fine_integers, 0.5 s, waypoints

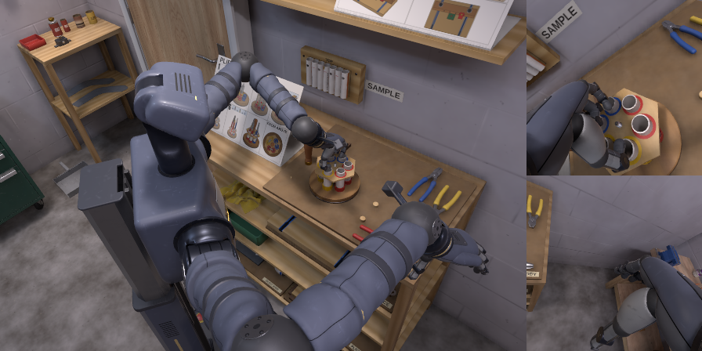R 504 -329 306, 0 0 -100, 100 0 0, 96, tips 15 -12 123, 21 106 124, 4 106 125, -13 107 122, -28 104 102. L 510 197 119, 7 -7 -100, -86 -51 -2, 32, tips 15 -14 109, 15 -78 112, 6 -45 63, -10 -42 56, -22 -42 51. Base. Camera 113 -656 1004, 13 70 -70, 96 -27 -9
50354,-32870,30602,-22215,-22213,-13,9600,1495,-1203,12307,2111,10564,12424,395,10633,12533,-1254,10668,12163,-2815,10435,10223,50998,19704,11881,27005,-15445,1453,3222,1522,-1402,10880,1532,-7768,11186,613,-4480,6305,-989,-4210,5615,-2191,-4198,5059,0,0,0

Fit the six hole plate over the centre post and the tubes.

50444,-32824,30585,-22213,-22211,0,9600,1492,-1200,12307,2112,10562,12425,393,10631,12533,-1256,10665,12164,-2816,10434,10224,51045,19773,14987,27134,-15495,731,3495,1523,-1253,11085,1534,-8083,11171,613,-4430,6805,-989,-4110,6015,-2141,-4048,5359,-2,0,-2
